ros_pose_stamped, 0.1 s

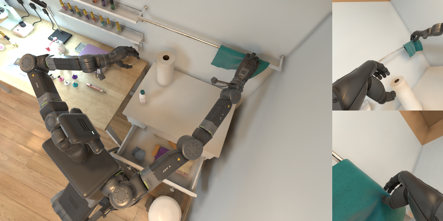R 872 -216 733, 93 16 -33, 32 11 94, 15, tips 15 30 125, 21 60 127, 3 60 127, -13 54 123, -27 54 109. L 497 211 658, 61 -30 -73, -72 17 -67, 48, tips 15 -15 124, 21 -78 126, 4 -79 126, -12 -79 122, -28 -81 109. Base. Camera 148 -302 1397, 33 25 -91, 69 -73 5
right_pose: {position: {x: 0.8723, y: -0.2160, z: 0.7333}, orientation: {x: 0.510, y: 0.638, z: 0.431, w: 0.385}}
right_gripper: {position: 0.0153}
right_thumb: {thumb_x: 0.0149, thumb_y: 0.0302, thumb_z: 0.1254}
right_index: {index_x: 0.0207, index_y: 0.0604, index_z: 0.1267}
right_middle: {middle_x: 0.0034, middle_y: 0.0605, middle_z: 0.1265}
right_ring: {ring_x: -0.0134, ring_y: 0.0542, ring_z: 0.1226}
right_little: {little_x: -0.0272, little_y: 0.0541, little_z: 0.1095}
left_pose: {position: {x: 0.4966, y: 0.2105, z: 0.6582}, orientation: {x: -0.555, y: 0.747, z: -0.324, w: 0.169}}
left_gripper: {position: 0.0484}
left_thumb: {thumb_x: 0.0149, thumb_y: -0.0151, thumb_z: 0.1244}
left_index: {index_x: 0.0210, index_y: -0.0784, index_z: 0.1256}
left_middle: {middle_x: 0.0043, middle_y: -0.0786, middle_z: 0.1256}
left_ring: {ring_x: -0.0125, ring_y: -0.0792, ring_z: 0.1216}
left_little: {little_x: -0.0276, little_y: -0.0812, little_z: 0.1090}
base: {forward: 0.0000, left: 0.0000, turn_left: 0.000}

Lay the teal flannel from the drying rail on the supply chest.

right_pose: {position: {x: 0.8724, y: -0.2115, z: 0.7289}, orientation: {x: 0.512, y: 0.639, z: 0.428, w: 0.381}}
right_gripper: {position: 0.0003}
right_thumb: {thumb_x: 0.0158, thumb_y: 0.0413, thumb_z: 0.1227}
right_index: {index_x: 0.0204, index_y: 0.0532, index_z: 0.1247}
right_middle: {middle_x: 0.0037, middle_y: 0.0565, middle_z: 0.1250}
right_ring: {ring_x: -0.0121, ring_y: 0.0511, ring_z: 0.1219}
right_little: {little_x: -0.0270, little_y: 0.0540, little_z: 0.1095}
left_pose: {position: {x: 0.4969, y: 0.2103, z: 0.6582}, orientation: {x: -0.555, y: 0.747, z: -0.324, w: 0.169}}
left_gripper: {position: 0.0482}
left_thumb: {thumb_x: 0.0149, thumb_y: -0.0157, thumb_z: 0.1244}
left_index: {index_x: 0.0210, index_y: -0.0782, index_z: 0.1256}
left_middle: {middle_x: 0.0043, middle_y: -0.0785, middle_z: 0.1256}
left_ring: {ring_x: -0.0125, ring_y: -0.0790, ring_z: 0.1216}
base: {forward: 0.0001, left: 0.0000, turn_left: 0.000}
